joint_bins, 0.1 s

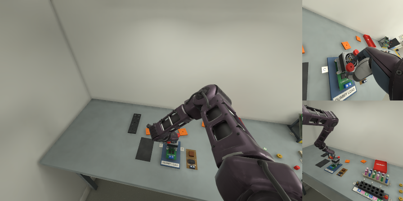R joints 84 37 -138 95 56 -73 158, 446 -287 108, 0 0 -100, 17 -99 0, 18, tips 13 19 104, 13 60 106, 5 37 55, -9 35 49, -18 34 45. Torso joints 879. Base. Camera 128 -36 758, 69 -30 -66, -41 -91 0

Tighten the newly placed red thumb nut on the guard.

118 146 140 139 90 137 94 58 128 128 128 128 128 128 128 128 130 128 128 129 128 127 130 128 128 128 128
